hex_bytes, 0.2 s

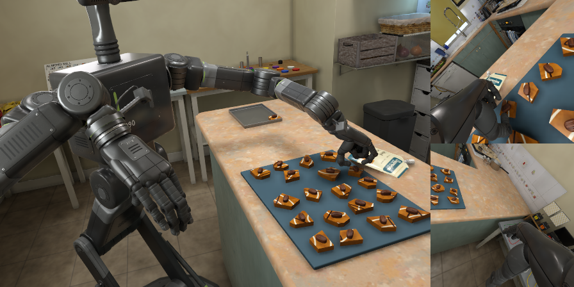R -130 326 459, 0 100 0, 82 0 -58, 96, tips 15 -12 123, 21 106 124, 4 106 125, -13 107 122, -28 104 102. L 370 515 858, 0 100 0, -100 0 -4, 18, tips 17 -24 106, 17 -70 108, 6 -43 74, -10 -40 66, -21 -39 59. Base. Camera 1458, -4 42 91, 99 10 0

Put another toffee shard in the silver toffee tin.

8008008008008008000008008008008008008008008008008008008008008008008147F5880800800800DF08017C1801800841801800800800800800800800800800800800800
